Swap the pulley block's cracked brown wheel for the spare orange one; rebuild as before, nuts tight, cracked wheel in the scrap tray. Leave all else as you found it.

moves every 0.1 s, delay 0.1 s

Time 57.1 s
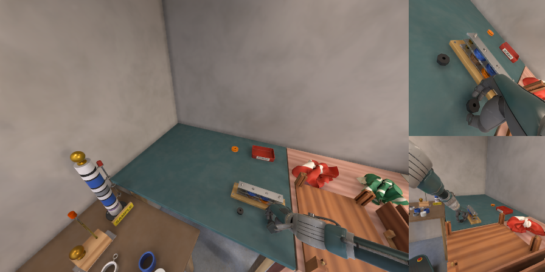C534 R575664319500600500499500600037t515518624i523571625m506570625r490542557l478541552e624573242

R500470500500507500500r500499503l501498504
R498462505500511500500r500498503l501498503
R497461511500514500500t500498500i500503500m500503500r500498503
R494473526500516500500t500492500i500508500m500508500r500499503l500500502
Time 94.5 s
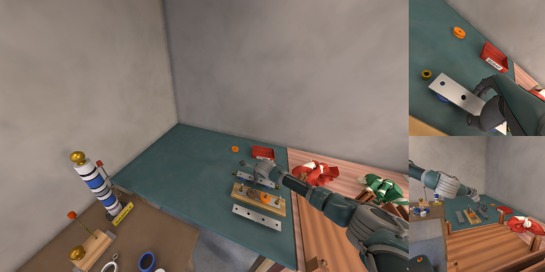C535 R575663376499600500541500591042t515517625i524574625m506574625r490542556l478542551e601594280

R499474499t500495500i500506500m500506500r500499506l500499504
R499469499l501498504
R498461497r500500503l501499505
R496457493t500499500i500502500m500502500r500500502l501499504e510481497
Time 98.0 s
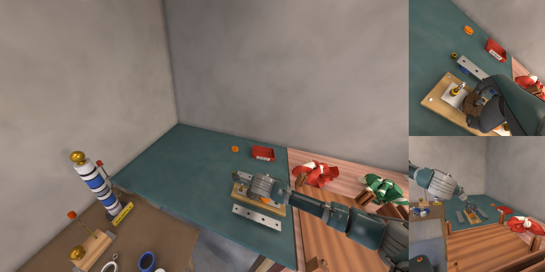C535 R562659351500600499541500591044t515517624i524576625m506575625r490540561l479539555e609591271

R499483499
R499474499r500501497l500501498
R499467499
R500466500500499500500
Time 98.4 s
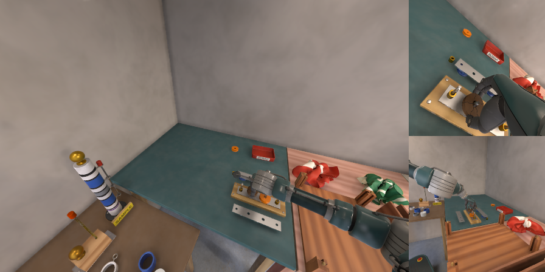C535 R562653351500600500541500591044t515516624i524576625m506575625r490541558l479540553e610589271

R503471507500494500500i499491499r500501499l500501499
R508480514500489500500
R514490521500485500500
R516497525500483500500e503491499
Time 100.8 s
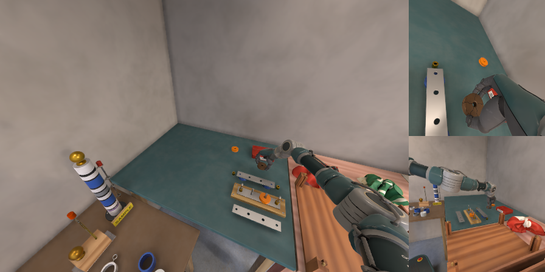C534 R587650390500600500456500590044t515516624i524575625m506575625r490542557l478541552e597588288

B535483500
B542480500
B546478500
B547478499
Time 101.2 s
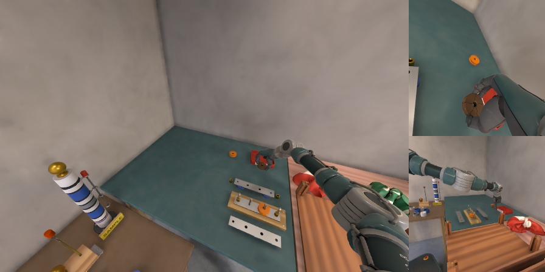C535 R587650390500600500456500590044t515516624i524575625m506575625r490542557l478541552e595588286

B546479499
B542480500
B536483500
B528486500
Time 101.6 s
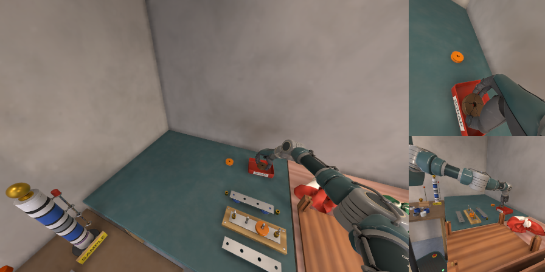C535 R586650389500600500456500590044t515516624i524575625m506575625r490542557l478541552e595587285

B519491500
B509496500
hold
hold
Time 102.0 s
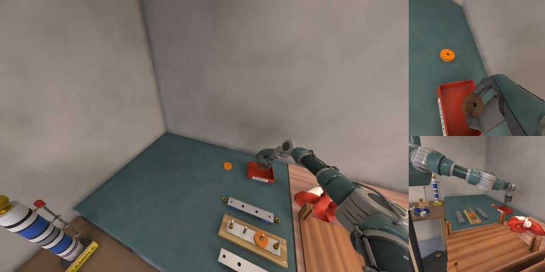C535 R586650389500600500456500590044t515516624i524575625m506575625r490542557l478541552e596587286

hold
hold
hold
hold
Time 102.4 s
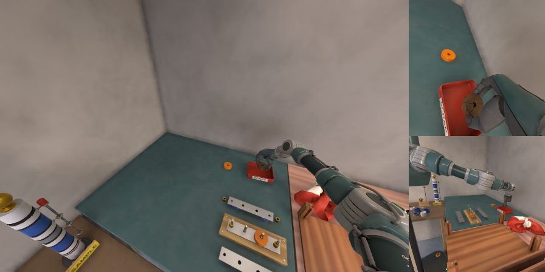C535 R586650389500600500456500590044t515516624i524575625m506575625r490542557l478541552e597588288

hold
hold
hold
R498507497
R498516495
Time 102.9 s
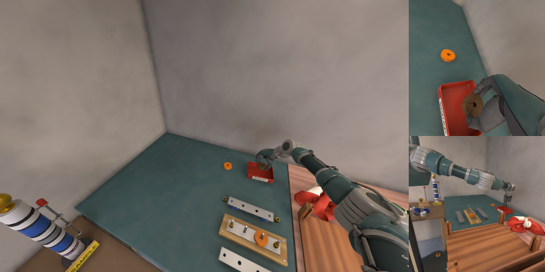C535 R586650389500600500456500590044t515516624i524575625m506575625r490542557l478541552e596588288

R498523495
R498523496
R498519497
R499515498
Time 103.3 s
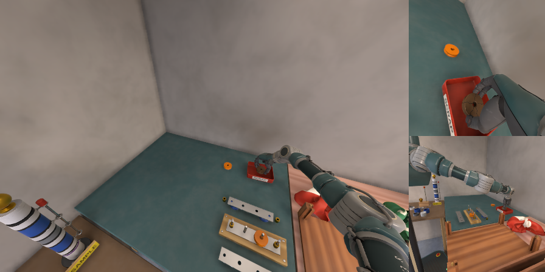C535 R586659388500600500456500590044t515516624i524575625m506575625r490542557l478541552e594592288

R498508499
hold
hold
hold
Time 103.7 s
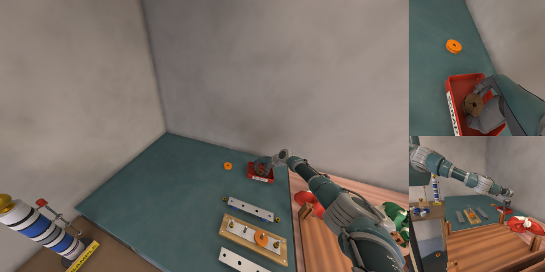C535 R586663388500600500456500590044t515516624i524575625m506575625r490542557l478541552e593594288

hold
R499498498
hold
R499498498
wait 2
R499499498500499501500
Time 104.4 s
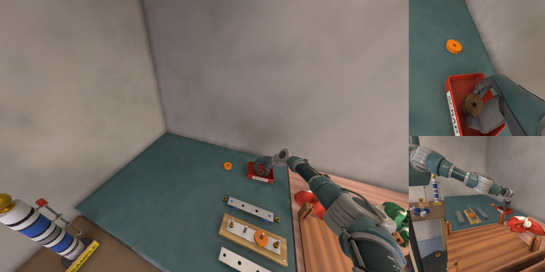C535 R586663388500600500456500590044t515516624i524575625m506575625r490542557l478541552e593594288

R499501498
R498503499
R498504499
R498504499
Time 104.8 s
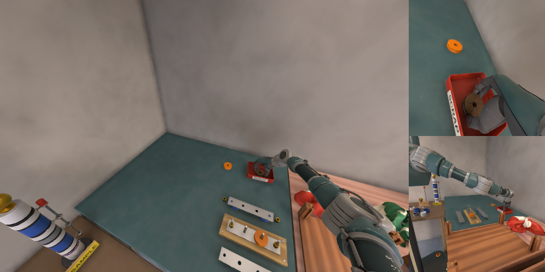C535 R586664388499600500456500590044t515516624i524575625m506575625r490542557l478541552e592594289

R499499498
Rt502518497m500490497r499501499
hold
hold
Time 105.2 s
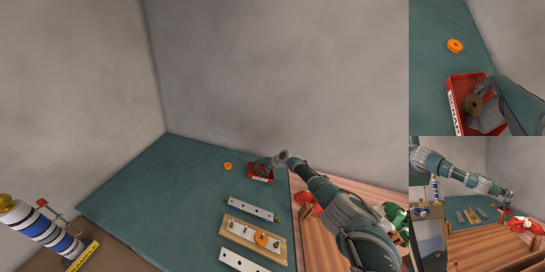C535 R586664388499600500456500590044t516516624i524575625m507575625r490543556l478541551e592595289

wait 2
Rt501517497m500491497
R499498499t500508499i499496499m500496499
Rt500499500i500501500m500500501
Rm500501500
R498498498t500499500i500502500m500502500
Rt500499500i500502500m500502499
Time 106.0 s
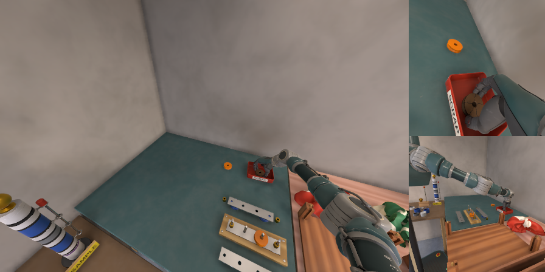C535 R586664388499600500455500590047t516514624i524577625m507576626r489543556l478541551e592594289

R499497498t500497500i500504500m500503500
R499492499t500496500i500505500m500505500r500500503l500499503
R499486499t499498500i500504500r500499504
R499482498r501496505
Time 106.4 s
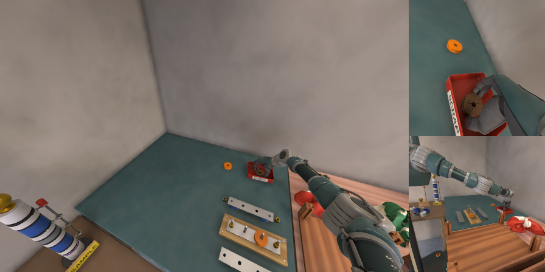C535 R586663388499600500456500590053t516512624i524581625m507579625r489543557l478541552e592594288

R498480498r500498505l501498503
R490479501500504500500r500500504l501498503
R480481505500507500500t500498500i500502500m500503500r500501503l501499503
R466488510500512499500t500496500i500504500m500504500r500500502
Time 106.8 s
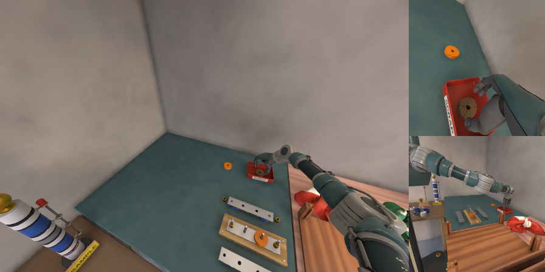C535 R584655388499600500457500590056t515511624i524582625m507582625r490540563l478539556e595591287

R455495514500515499500r500500502l501500502
R449499516500517500500l500500502
R449499515500518500500r500500501e476497520
R450499515500518500500
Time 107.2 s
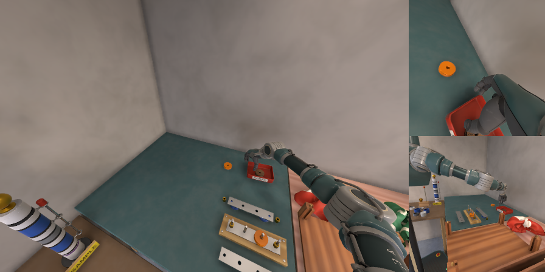C535 R568653394500600500476500597063t515508624i524586625m507586625r490541565l479539559e591589292

R451498515501517500500
R453500514500513500500
R458501513500509500500
R470507508500505500500
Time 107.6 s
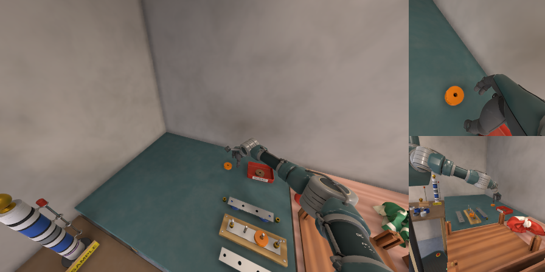C535 R548653401499600500499500600064t515507624i524586625m507586625r490541566l478539559e579589300

R482512504
R492509501
hold
hold
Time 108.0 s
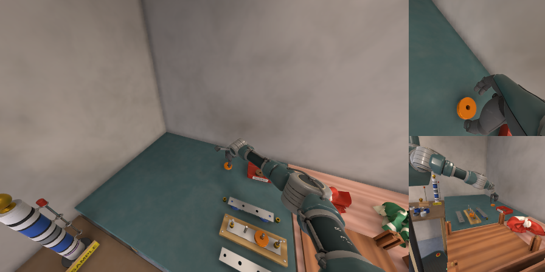C535 R539657404499600500503501600064t515507624i524586625m507586625r490541566l478539559e570591304

R499499498
R499501498
R500509498
R501517497
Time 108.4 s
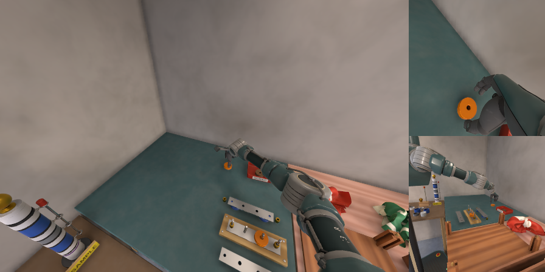C535 R539657404499600500503500600064t515507624i524586625m507586625r490541566l478539559e570591304

R500519497500500499500
R499515498
R499508498
hold
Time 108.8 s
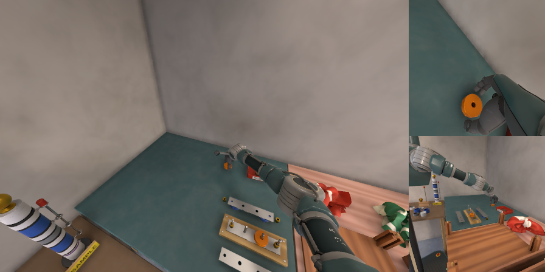C535 R539664404500600500503500600064t515507624i524586625m507586625r490541566l478539559e567594303

hold
R499499499
hold
hold
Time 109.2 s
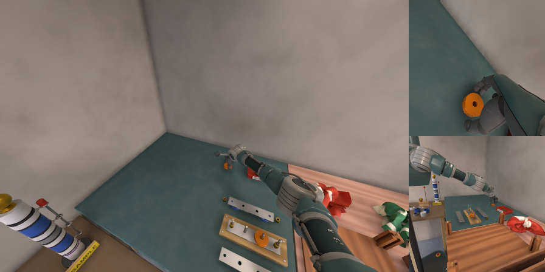C535 R540665404500600500503500600064t515507624i524586625m507586625r490541566l478539559e567595303

R499498498501500500500t500503500i500497500m500497500
Rt500505500i500495500m500495500
Rt500505500
R499499499t500505500i500495500m500495500
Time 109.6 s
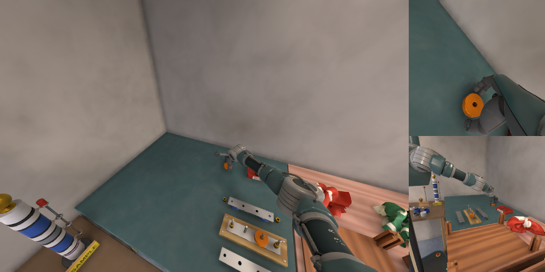C535 R540664404500600501503499600059t515509624i524584625m507583625r490541566l478539559e567595303

Rt500504500i500495500m500495500
Rt500504500i500495500m500495500
Rt500504500i500495500m500495500
Rt500499500i500495500m499500500
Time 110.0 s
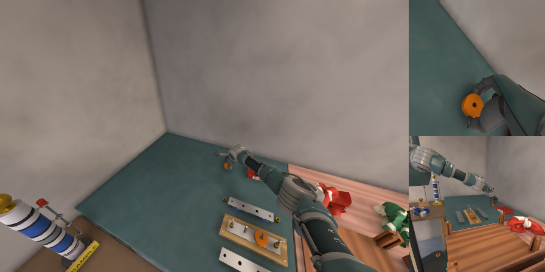C535 R540665404500600500503500600048t515514624i524578625m507578625r490541566l478539559e567595303

Ri500495500
Rt500505500i499499500m500498500
Rt500514498i499497499m500494498r500500498l501501498
Rt501520497i499494499m500491498r500500497
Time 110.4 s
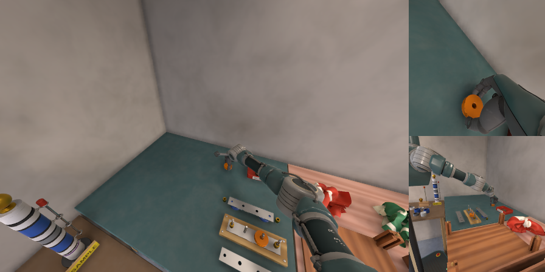C535 R540664404500600500503500600047t515513625i524574626m506577625r490541566l478539559e567595303

R499497498i499492499l501501497
R500493497t501518497i499490498m500490498r500500497
R503485489r500500497l500500498e519492496
R508479479500501500500l500500498
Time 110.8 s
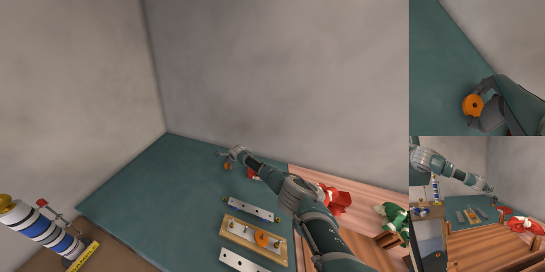C535 R540664403500600500503500600044t515517624i524575626m506576625r490541563l479540557e568594303

R514478465500503500500r500500497l500500498
R518480455500506500500
R520481450500511500500r500501497l500501498
R520481450499515500500
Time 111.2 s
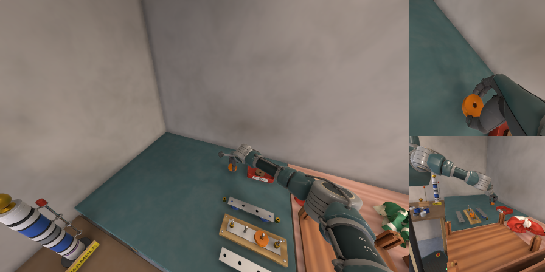C535 R545655391500600501507499600043t515516624i524574625m506575625r490541560l479540554e586591295

R519482450499517500500e533491474
R519482450499517500500t502518497i499492499r500501498l500501498e530490474
R520482450499515500500e528490473
R519483452499512500500e526491472
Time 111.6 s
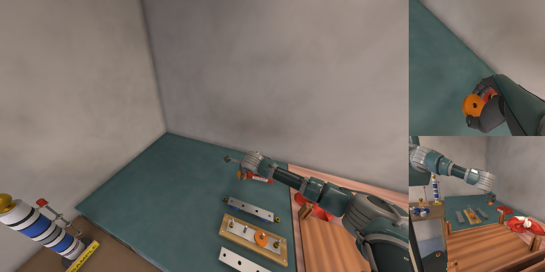C535 R553648370500600501530499595043t515516624i524574625m506575625r490542557l478541552e601588284

R517485457499507500500e523490473
R514487465e520487476
R508492479e512491485
hold
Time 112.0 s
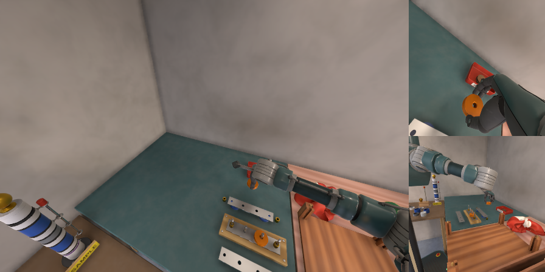C534 R561642353500600501540499591044t516516624i524575625m506575625r490542556l478542551e611583273

hold
hold
hold
hold
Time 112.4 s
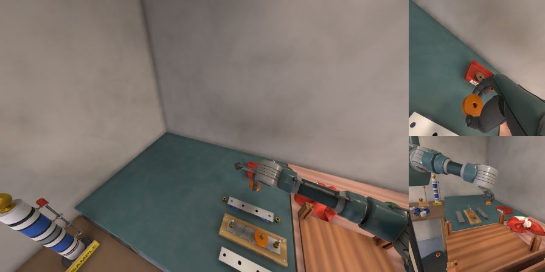C535 R561641351500600500540500592044t516516624i524575625m506575625r490542556l478542551e612582271

hold
R500500499
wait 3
B497501500
B487506500
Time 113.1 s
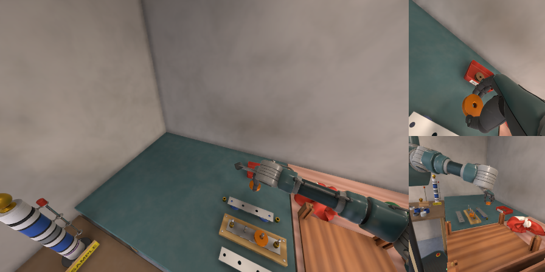C535 R561641351500600500540500592044t516516624i524575625m506575625r490542556l478542551e612582271

B473512500
B460519500
B451523501
B446526501
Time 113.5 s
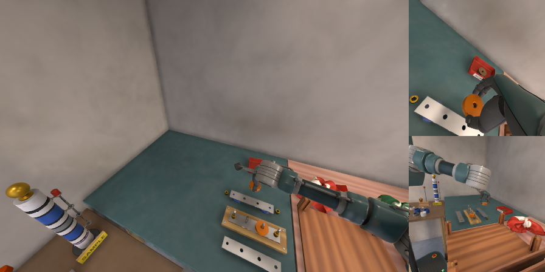C535 R561641350500600500540500592044t516516624i524575625m506575625r490542556l478542551e613582272

R499500501 B445525501
B449524500
B457520500
B468515500
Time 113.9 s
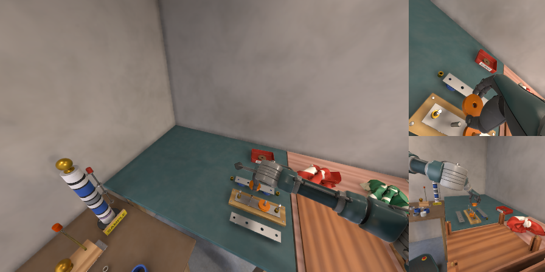C534 R562641352500600500540500591044t516516624i524575625m506575625r490542556l478542551e613582274

B481508501
hold
hold
hold
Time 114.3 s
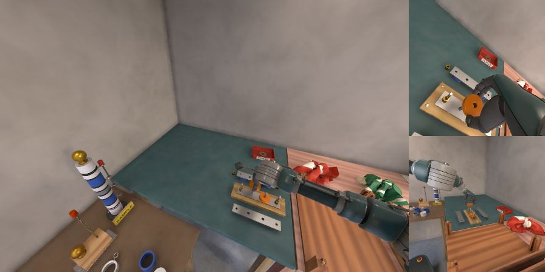C534 R562641352500600500540500592044t516516624i524575625m506575625r490542556l478542551e612583272

hold
hold
hold
hold
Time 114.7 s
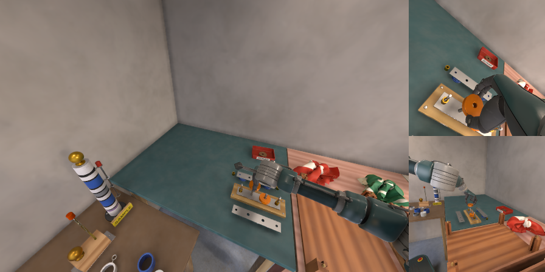C535 R561641351500600500540500592044t516516624i524575625m506575625r490542556l478542551e612582271

hold
hold
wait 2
R499501500
R498503500
